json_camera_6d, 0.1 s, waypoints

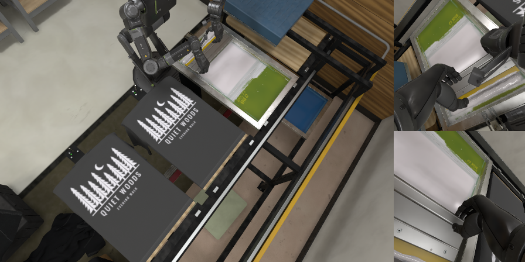R 33 -433 1757, -20 23 95, 76 65 0, 20, tips 15 29 124, 21 64 125, 4 65 125, -13 64 122, -27 63 109. L 90 -617 1692, -39 5 92, -68 -69 -25, 51, tips 15 -14 124, 21 -80 125, 4 -80 125, -13 -81 121, -27 -82 109. Base. Camera 1568, 9 -32 -94
{"right": {"position": [0.033, -0.433, 1.757], "rotation": [0.622, -0.719, 0.310, 0.756, 0.655, 0.002], "gripper": 0.020, "thumb": [0.015, 0.029, 0.124], "index": [0.021, 0.064, 0.125], "middle": [0.004, 0.065, 0.125], "ring": [-0.013, 0.064, 0.122], "little": [-0.027, 0.063, 0.109]}, "left": {"position": [0.090, -0.617, 1.692], "rotation": [-0.619, 0.723, -0.306, -0.681, -0.689, -0.249], "gripper": 0.051, "thumb": [0.015, -0.014, 0.124], "index": [0.021, -0.080, 0.125], "middle": [0.004, -0.080, 0.125], "ring": [-0.013, -0.081, 0.121], "little": [-0.027, -0.082, 0.109]}, "base": [0.000, 0.000, 0.000]}

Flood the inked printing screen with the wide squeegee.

{"right": {"position": [0.025, -0.449, 1.741], "rotation": [0.622, -0.720, 0.309, 0.781, 0.599, -0.177], "gripper": 0.005, "thumb": [0.017, 0.049, 0.118], "index": [0.020, 0.054, 0.122], "middle": [0.004, 0.059, 0.123], "ring": [-0.013, 0.061, 0.121], "little": [-0.027, 0.062, 0.109]}, "left": {"position": [0.090, -0.616, 1.694], "rotation": [-0.610, 0.729, -0.309, -0.689, -0.681, -0.248], "gripper": 0.050, "thumb": [0.015, -0.013, 0.124], "index": [0.021, -0.079, 0.125], "middle": [0.004, -0.080, 0.125], "ring": [-0.013, -0.081, 0.121], "little": [-0.027, -0.082, 0.109]}, "base": [0.000, 0.000, 0.000]}
